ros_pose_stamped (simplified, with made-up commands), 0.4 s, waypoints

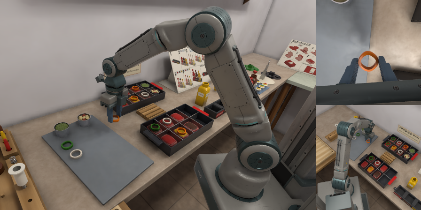R 498 -291 95, 1 0 -100, -64 -77 -1, 41. Base. Camera 473 369 578, -19 -83 -53, -98 15 12
pose: {position: {x: 0.4982, y: -0.2908, z: 0.0952}, orientation: {x: -0.941, y: 0.338, z: -0.002, w: 0.002}}
gripper: {position: 0.0409}
base: {forward: 0.0000, left: 0.0000, turn_left: 0.000}

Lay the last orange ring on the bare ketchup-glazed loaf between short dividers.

pose: {position: {x: 0.3361, y: -0.3350, z: 0.0953}, orientation: {x: -0.915, y: 0.403, z: -0.001, w: 0.002}}
gripper: {position: 0.0389}
